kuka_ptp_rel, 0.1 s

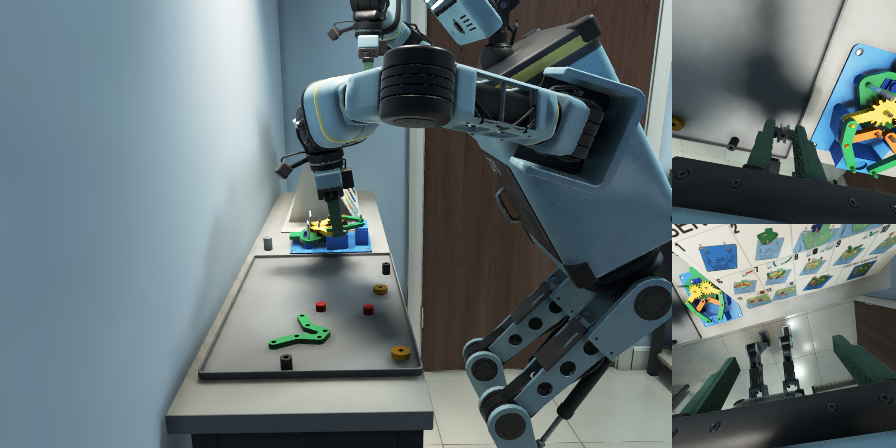R joints 159 40 -88 107 -53 105 -107, 397 -169 1146, 0 0 -100, 0 -100 0, 110. L joints 139 40 -111 108 108 -80 67, 462 180 894, -14 -1 -99, 6 -100 0, 22. Torso joints 355. Base. Camera 406 1185 1181, 6 -96 -27, -100 -5 -3

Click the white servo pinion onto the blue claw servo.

R: PTP_REL {A1 0.05, A2 -0.01, A3 0.02, A4 0.01, A5 0.04, A6 0.02, A7 0.03}
L: PTP_REL {A1 -0.23, A2 -3.45, A3 1.35, A4 -3.95, A5 1.04, A6 -1.23, A7 -1.35}
L: GRIP(0.0)
